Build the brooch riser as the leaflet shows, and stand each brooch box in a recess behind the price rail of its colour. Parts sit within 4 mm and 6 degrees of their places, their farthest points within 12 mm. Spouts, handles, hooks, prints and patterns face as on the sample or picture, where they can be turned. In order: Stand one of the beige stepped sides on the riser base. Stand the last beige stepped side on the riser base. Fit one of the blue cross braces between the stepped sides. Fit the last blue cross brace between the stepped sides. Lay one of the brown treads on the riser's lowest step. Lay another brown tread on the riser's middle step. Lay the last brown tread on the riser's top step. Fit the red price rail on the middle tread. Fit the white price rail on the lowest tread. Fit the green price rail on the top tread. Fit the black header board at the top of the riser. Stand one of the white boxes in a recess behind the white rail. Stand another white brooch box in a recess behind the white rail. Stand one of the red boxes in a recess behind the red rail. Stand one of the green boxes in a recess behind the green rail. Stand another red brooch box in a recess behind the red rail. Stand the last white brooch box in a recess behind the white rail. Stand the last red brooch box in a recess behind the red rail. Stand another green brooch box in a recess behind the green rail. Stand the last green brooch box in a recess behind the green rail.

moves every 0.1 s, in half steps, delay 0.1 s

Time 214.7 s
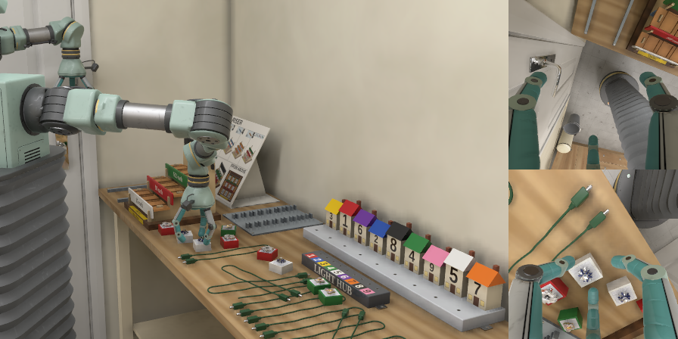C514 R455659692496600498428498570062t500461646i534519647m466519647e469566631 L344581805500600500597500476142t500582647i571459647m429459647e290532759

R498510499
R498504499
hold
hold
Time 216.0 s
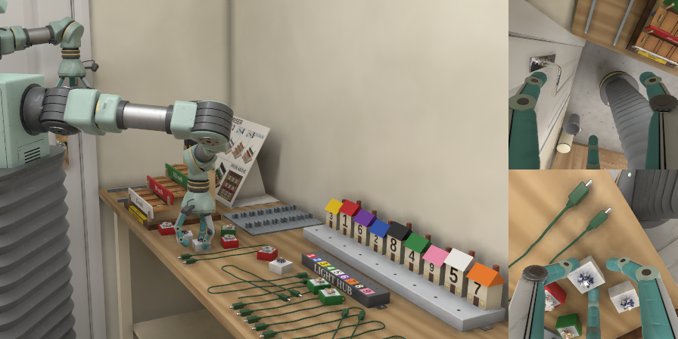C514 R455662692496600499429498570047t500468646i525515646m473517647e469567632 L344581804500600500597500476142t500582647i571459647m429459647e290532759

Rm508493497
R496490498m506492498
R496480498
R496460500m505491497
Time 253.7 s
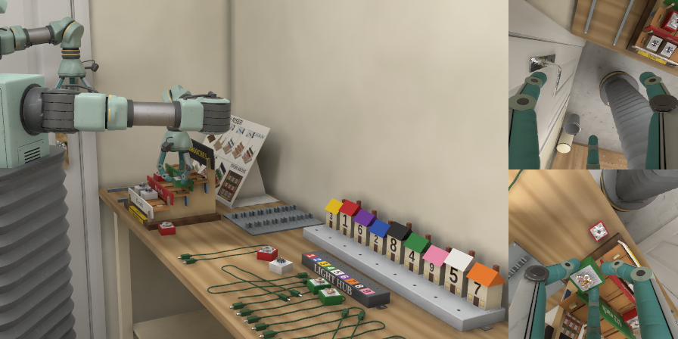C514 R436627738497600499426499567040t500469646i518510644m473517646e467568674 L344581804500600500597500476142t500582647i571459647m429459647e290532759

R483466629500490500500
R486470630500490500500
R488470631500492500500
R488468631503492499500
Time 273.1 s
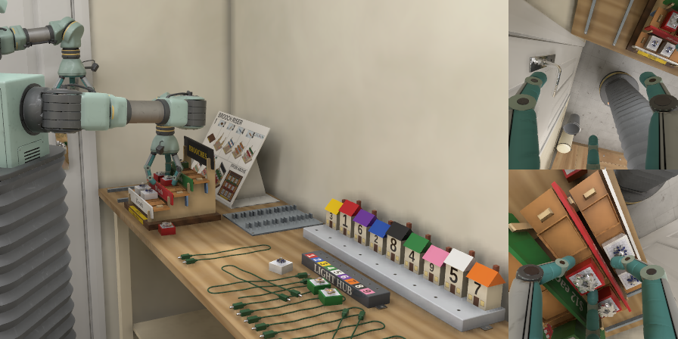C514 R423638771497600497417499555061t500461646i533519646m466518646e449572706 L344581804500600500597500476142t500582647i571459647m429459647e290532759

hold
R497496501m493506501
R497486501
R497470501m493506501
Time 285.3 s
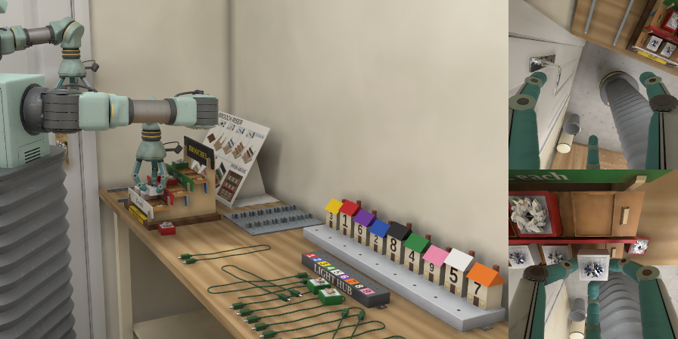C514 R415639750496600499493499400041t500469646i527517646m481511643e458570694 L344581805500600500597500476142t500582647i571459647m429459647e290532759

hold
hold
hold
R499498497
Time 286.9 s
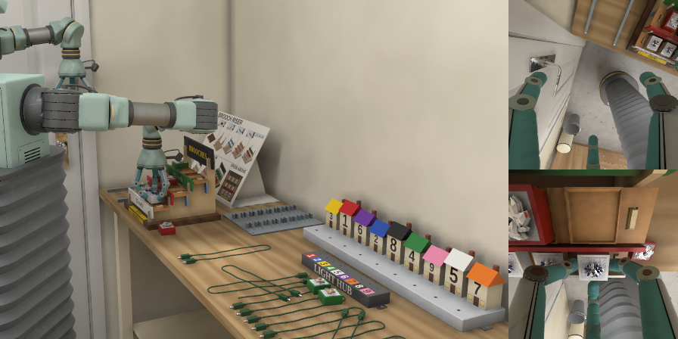C514 R416645750497600499494499400041t500469646i527517646m481511643e458573694 L344581805500600500597500476142t500582647i571459647m429459647e290532759

R496508498
R496508498
hold
hold
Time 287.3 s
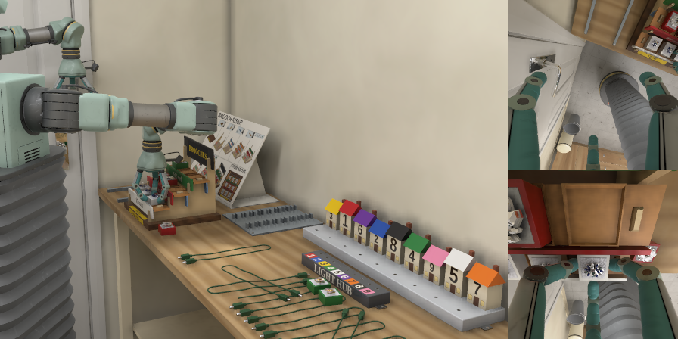C514 R416647750497600499494499400041t500469646i527517646m481511643e458574694 L344581805500600500597500476142t500582647i571459647m429459647e290532759

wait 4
Rt500504499i497496499
Rt500499500i499500500
Rt500498500i501501500m499501500
Rt500497500i503501500m497502500
Rt500496500i504501500m496502500
Rt500494500i506502500m490505501
Rt500496500i504501500m490506502
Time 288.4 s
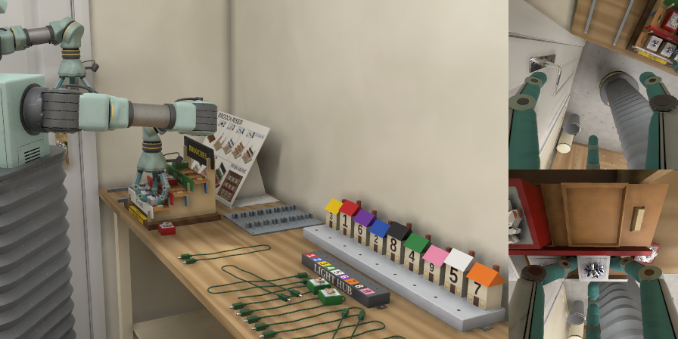C514 R416647750497600499494499400047t500465646i530518646m479512643e457575694 L344581805500600500597500476142t500582647i571459647m429459647e290532759

Rm491505502
Rm494504502
hold
Rm498501501
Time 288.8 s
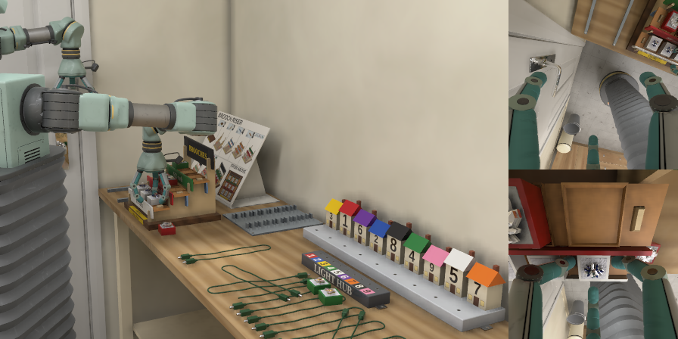C514 R416647750497600499494499400060t500462646i533519646m469518646e457575694 L344581805500600500597500476142t500582647i571459647m429459647e290532759

hold
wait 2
R496488498e500488504
R496474498
R489460494502502501500
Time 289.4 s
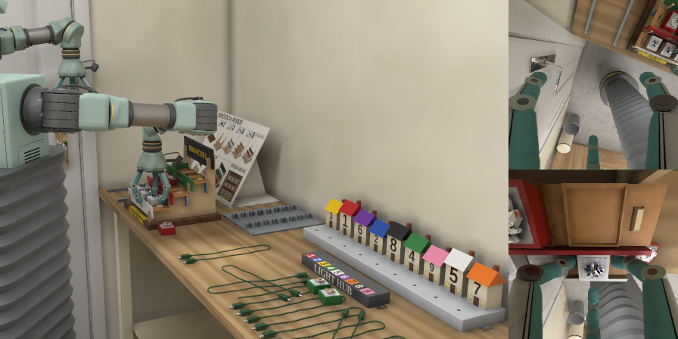C514 R416647750497600499494499400061t500462646i533519646m467519647e458574694 L344581805500600500597500476142t500582647i571459647m429459647e290532759

R476448490505506503500
R458446485509510505500
R443454479514514507500
R439466479514514507500
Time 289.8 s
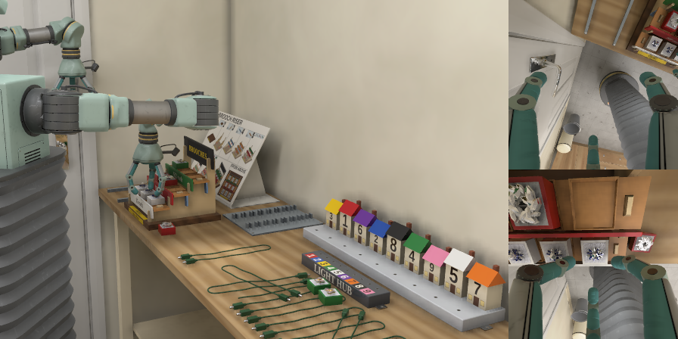C514 R412639749495600503490502400061t500462646i533519646m467519647e458570693 L344581805500600500597500476142t500582647i571459647m429459647e291532758

R447480481512512506500
R464488488507508504500
R480494492
R491496495502502501500
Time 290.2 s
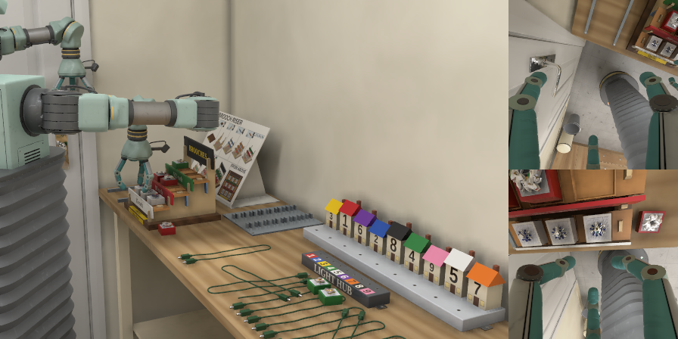C514 R404636746493599510484508402061t500462646i533519646m467519647e459571692 L344581804500600500597500476142t500582647i571459647m429459647e291532758

R495498497
hold
hold
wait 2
B498497500
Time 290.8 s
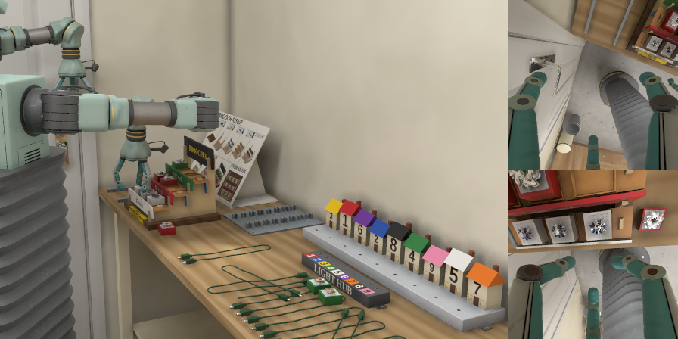C514 R403636746492599510483509402061t500462646i533519646m467519647e459571692 L344581805500600500597500476142t500582647i571459647m429459647e291532758

B492486500
B485472500
B478460500
B474453499
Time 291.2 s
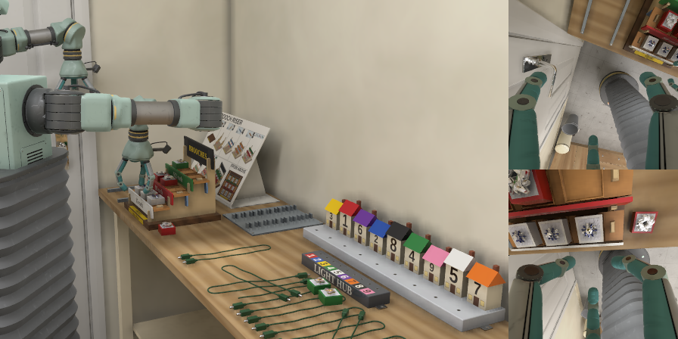C514 R407636742493599509483508402061t500462646i533519646m467519647e463571688 L348582801501600499597499476142t500582647i571459647m429459647e295532754

B473452499
B476457500
B482468500
B490483500
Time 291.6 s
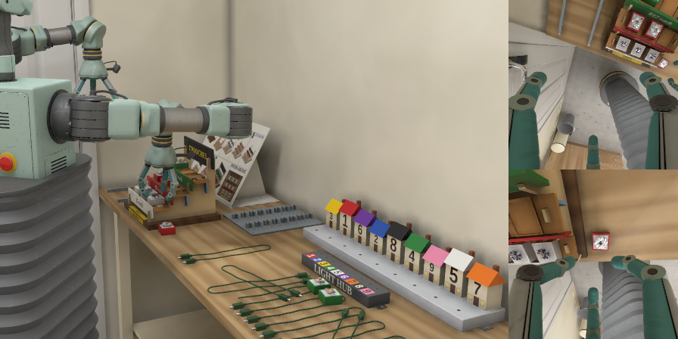C514 R427636724491599511483509402061t500462646i533519646m467519647e479571673 L368580782499600501597501476142t500582647i571459647m429459647e311532739

hold
hold
hold
hold
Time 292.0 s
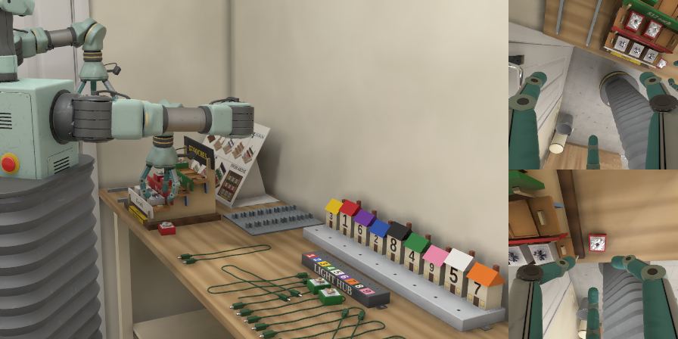C514 R426636725493599510483508402061t500462646i533519646m467519647e482571671 L366582784500600499597500476142t500582647i571459647m429459647e314533736

hold
hold
hold
hold
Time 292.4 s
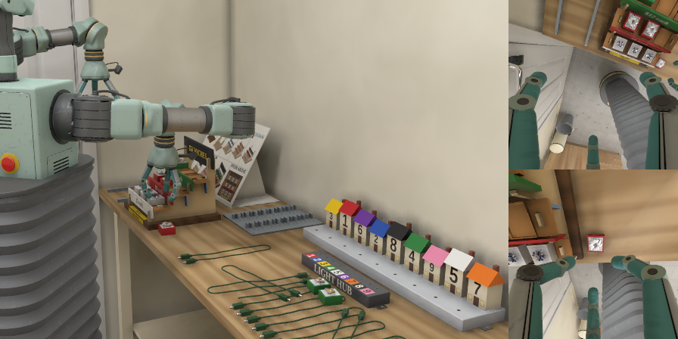C514 R428636723492599510483509402061t500462646i533519646m467519647e483571669 L369581781500600500597500476142t500582647i571459647m429459647e314532736

hold
hold
hold
hold
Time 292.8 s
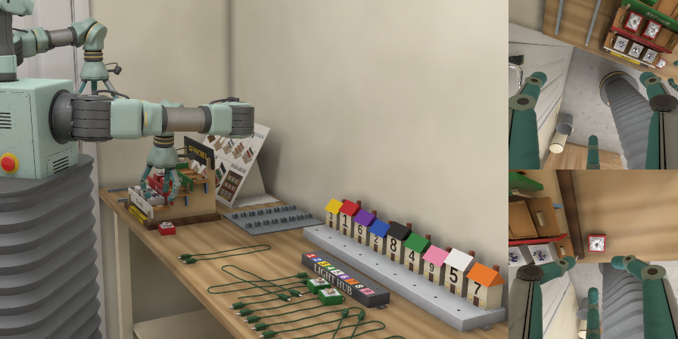C514 R427636724492599510483508402061t500462646i533519646m467519647e483571670 L368582783500600500597500476142t500582647i571459647m429459647e315532736

R500498496 L498496495
R496508498
R496520500
R495542502 L495500497
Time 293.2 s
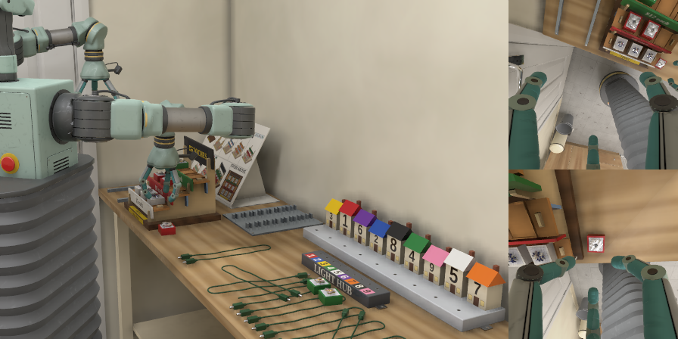C514 R427637723492599510483509402061t500462646i533519646m467519647e483572669 L368581782500600500597500476142t500582647i571459647m429459647e315532736

R496560500
R496570500
R496568498
R498552499
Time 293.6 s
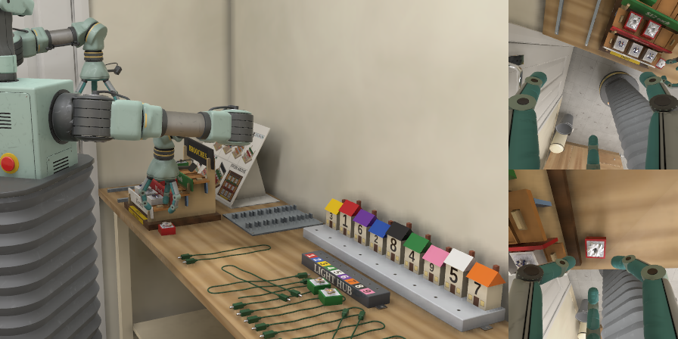C514 R427647724492599510483508402061t500462646i533519646m467519647e482577670 L368582782500600500597500476142t500582647i571459647m429459647e315532736

R496534498
R498518499
R496510498
hold
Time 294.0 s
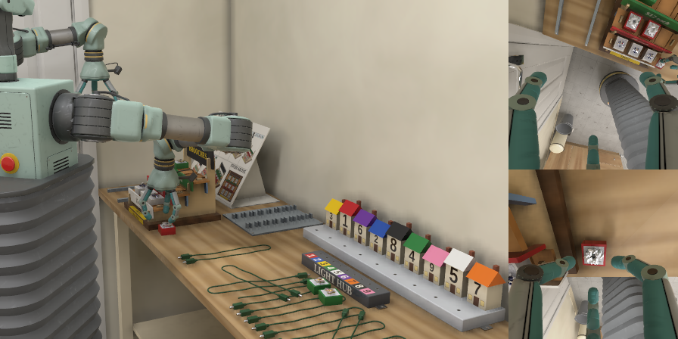C514 R427653724492599510483508402061t500462646i533519646m467519647e481581670 L368581782500600500597500476142t500582647i571459647m429459647e314532736

hold
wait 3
R498500499
R498504499
R499512497501498498500
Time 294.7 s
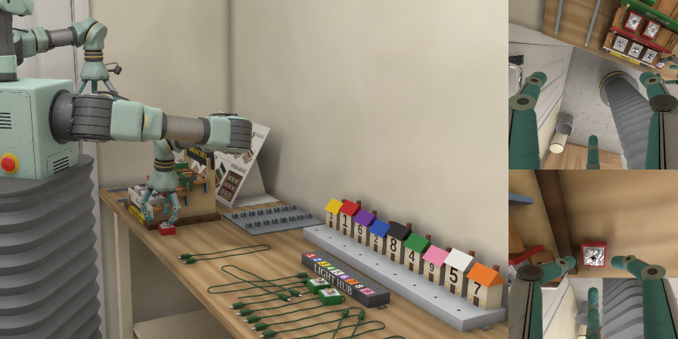C514 R427654724492599510483509402061t500462646i533519646m467519647e481581670 L368581782500600500597500476142t500582647i571459647m429459647e315532736

R497518496
R497526496
R496528498
R498528499
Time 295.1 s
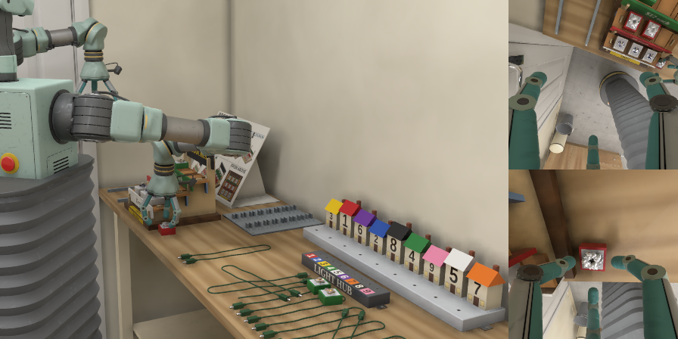C514 R427657724493599510484509402061t500462646i533519646m467519647e481583670 L368581782500600500597500476142t500582647i571459647m429459647e315532736

R499524497
R499518497
R498510499
hold
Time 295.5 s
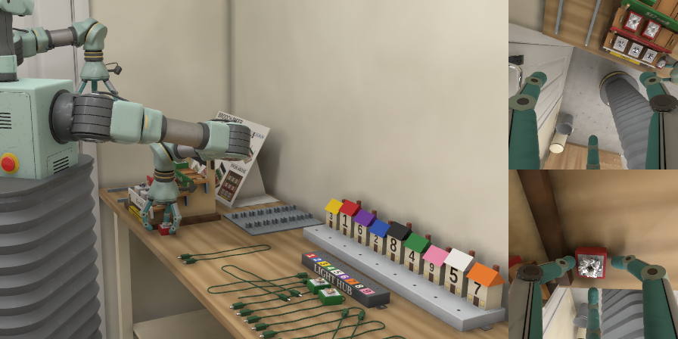C514 R427662724493599510484509402061t500462646i533519646m467519647e480586670 L368582782500600500597500476142t500582647i571459647m429459647e315532736

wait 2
Rt500504500i497498500m504498500
R497498496t500511500i490494500m509495500
Rt500503499i496497499m504497499
Rt500501500i499499500m502499500
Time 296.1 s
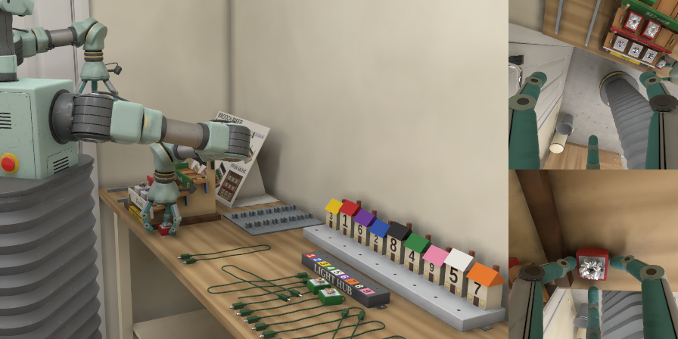C514 R427662724493599510484509402054t500466646i530518646m470517647e480586670 L368581782500600500597500476142t500582647i571459647m429459647e315532736

Rt500501500i499499500m501499500
Rt500506499i495497499m506497499
R498496499t500509498i491494497m509495497
R498490499
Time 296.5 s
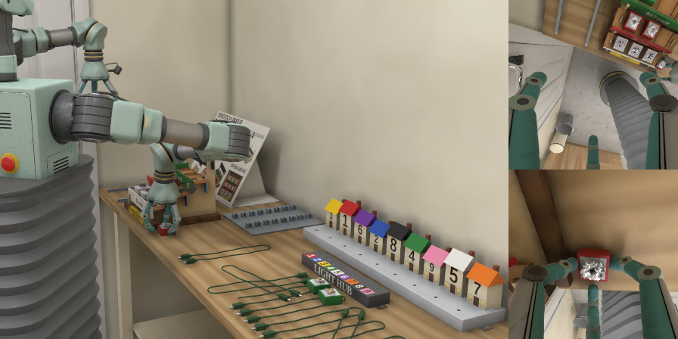C514 R427662724493599510484509402049t500467646i529517646m474515646e480586670 L368581782500600500597500476142t500582647i571459647m429459647e315532736

R498480499
R496456498i493492498
R496432498
R498402499
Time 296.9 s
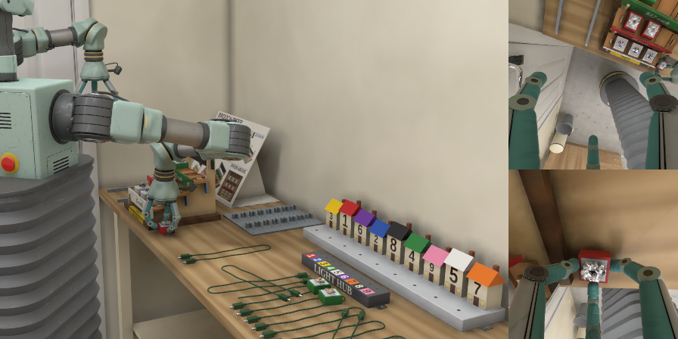C514 R427660724493599510484509402041t500469646i526518646m481511644e480585670 L368582782500600500597500476142t500582647i571459647m429459647e315532736

R499384502
R499376515
R499384531500496500500i494491497
R502402562500494500500
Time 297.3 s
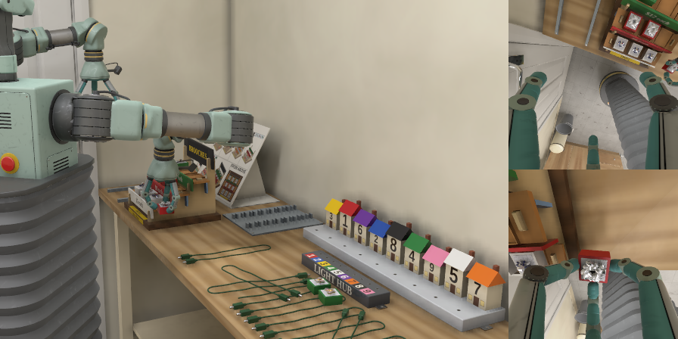C514 R427643724493599511484509402041t500469646i526518646m481511644e482576670 L368581782500600500597500476142t500582647i571459647m429459647e315532736

R506424589498492499500
R507444612498490499500
R509458622500490500500
R508476615500490500500i495490497
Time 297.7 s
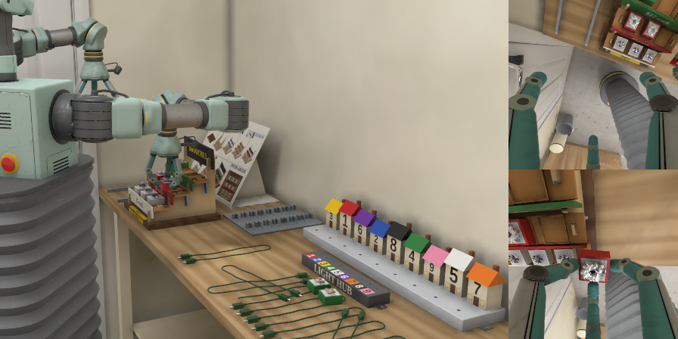C514 R428629737492599510488509401041t500469646i526518646m481511644e478568678 L368581782500600500597500476142t500582647i571459647m429459647e315532736

R508492597
R506512566501494498500
R502526539
R500530518503498499500
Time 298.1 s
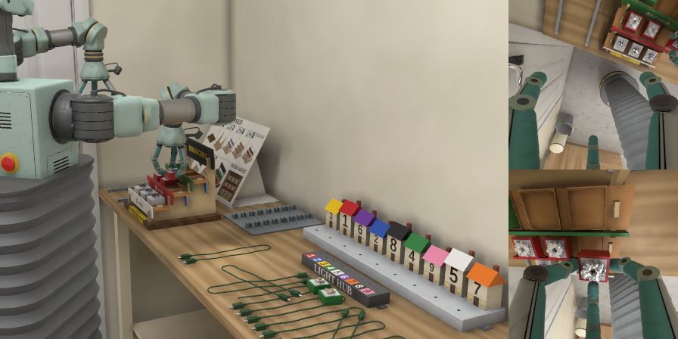C514 R430627755492599509492508401041t500469646i527517646m481511644e470566688 L368582782500600500597500476142t500582647i571459647m429459647e314532736

R499526506
R498518499
R498510499
hold
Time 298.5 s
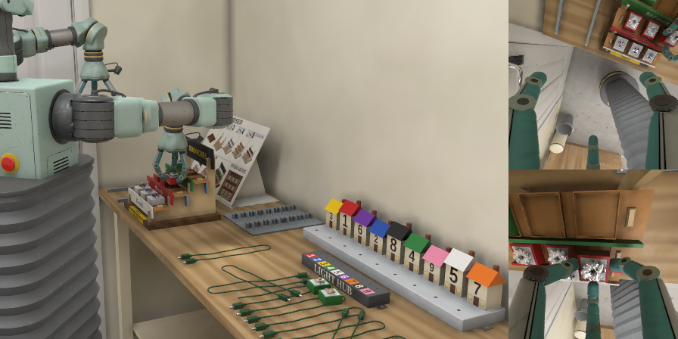C514 R430632757492599509493509401041t500469646i527517646m481511644e468568689 L368581782500600500597500476142t500582647i571459647m429459647e314532736

hold
hold
R497500496
R499502497
R499506497
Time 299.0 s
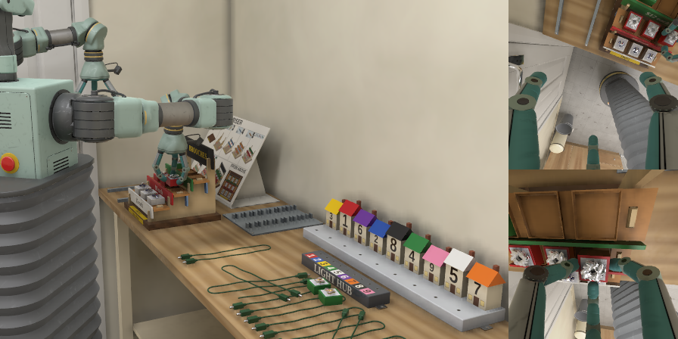C514 R430633757492599510493509401041t500469646i527517646m481511644e468569689 L368581782500600500597500476142t500582647i571459647m429459647e314532736

R501508498
R501512498
R501514498
R499514497
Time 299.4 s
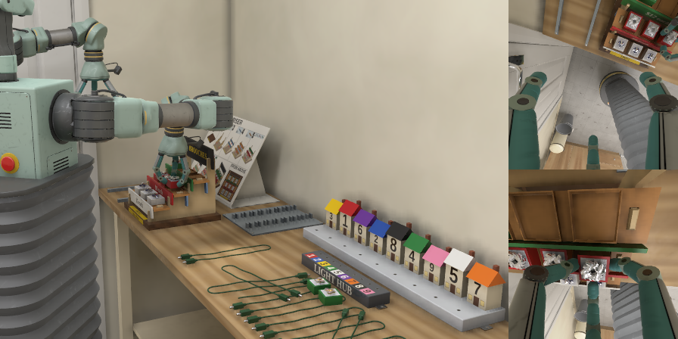C514 R431635757492599510493509401041t500469646i527517646m481511644e468570689 L368582782500600500597500476142t500582647i571459647m429459647e314532736

R499512497
R497510496
R499510497
R496506498
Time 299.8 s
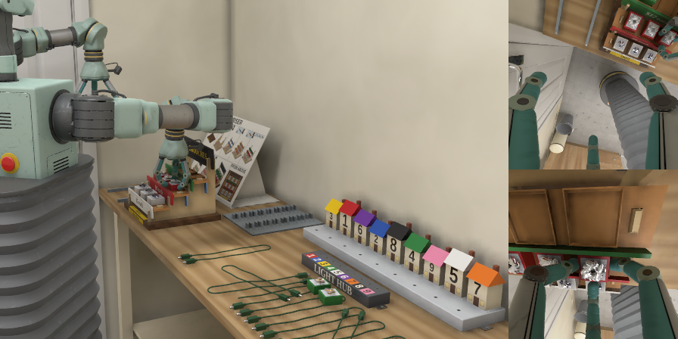C514 R431638757492599510493509401041t500469646i527517646m481511644e468572689 L368582782500600500597500476142t500582647i571459647m429459647e314532736

R496504498
R496502498
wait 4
Rt500503499i498495499
R497500496t500499500i500500501
Rt500499500i501501500m499501500
Rt500498500i503501500m497502500
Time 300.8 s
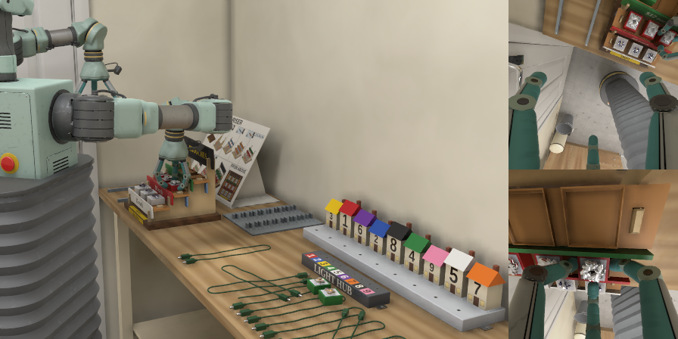C514 R431638757492599510493509401042t500467646i527517646m481511644e468572689 L368581782500600500597500476142t500582647i571459647m429459647e315532736

R499498497t500497500i504502500m496502500
R499494497t500494500i507503501m490505502
R499478497i509504501m490506502
R497462496t500497500i509504501m491505502
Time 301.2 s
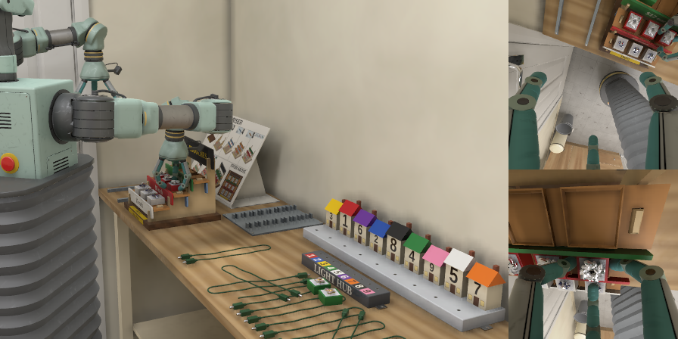C514 R431638757492599509493509401053t500463646i531519646m475514645e468572689 L368582782500600500597500476142t500582647i571459647m429459647e314532736

R500440491500502500500i503501501m494504501
R507430483498508499500i499499500
R520434465498516499500i497498500m498501501
R532450447498526499500
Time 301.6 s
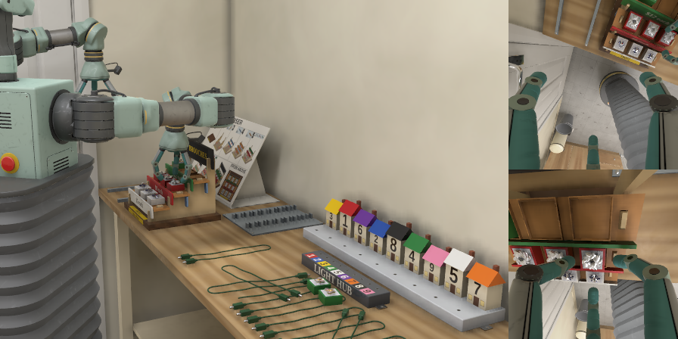C514 R432629756492599509491509401063t500461646i536521646m467519646e470568688 L368581782500600500597500476142t500582647i571459647m429459647e314532736

R547474427496536500500
R555494416496544500500
R561506408496548500500
R562510406496548500500
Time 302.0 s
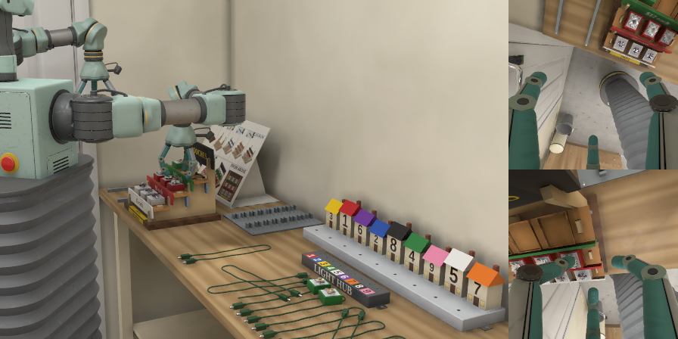C514 R440625745495599509471507405062t500461646i534520646m467519647e477565679 L368581782500600500597500476142t500582647i571459647m429459647e314532736

R561510405496548500500
R561510405496548500500
R561510405496550500500
R562510406496550500500
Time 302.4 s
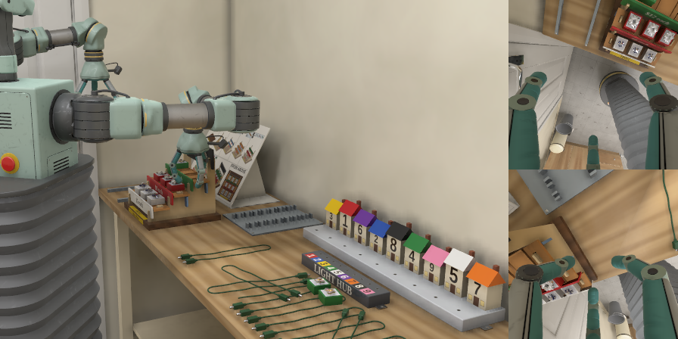C514 R451628729497600508446505416062t500461646i534520646m467519647e486566664 L368581782500600500597500476142t500582647i571459647m429459647e314532736

R562510406496550500500
R561510405497548501500
R561510405496548503500
R561510405496548503500
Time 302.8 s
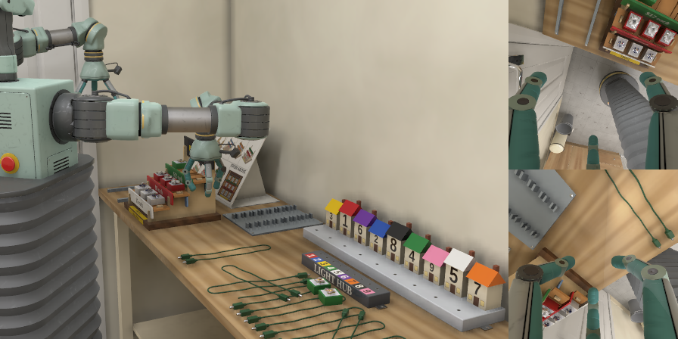C514 R462630714499600507424503435062t500461646i534520646m467519647e492568648 L368581782500600500597500476142t500582647i571459647m429459647e314532736

R562510406496548503500
R562510406496548503500
R562508406496550503500
R562508406496550503500
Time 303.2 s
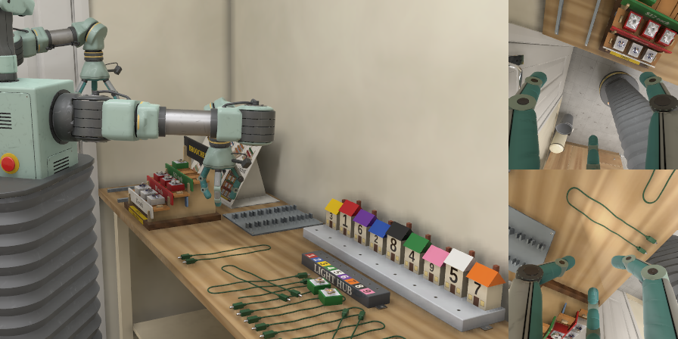C514 R472632698498600506409501458062t500461646i534520646m467519647e494567630 L368581782500600500597500476142t500582647i571459647m429459647e314532736

R562510406497548501500
R562510406497548501500
R561510405496548503500
R562510406498550504500
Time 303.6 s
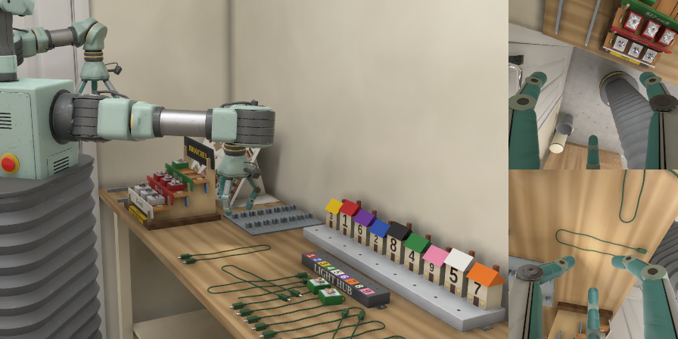C514 R483634683499600504401499485062t500461646i534520646m467519647e493565613 L368581782500600500597500476142t500582647i571459647m429459647e314532736

R562510406498550504500e482486418
R562510406499550502500e479490424
R562510406499548502500e475494426
R562508406498548504500
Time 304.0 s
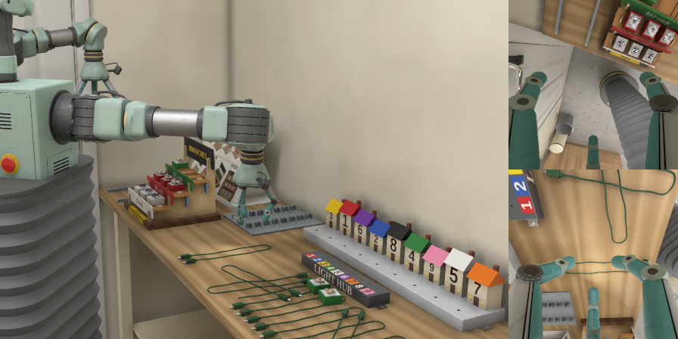C514 R494636668498600504401497514062t500461646i534520646m467519647e490562598 L368582782500600500597500476142t500582647i571459647m429459647e315532736

R561510405498548504500
R562510406498548504500
R562510406501550503500
R562510406501550503500
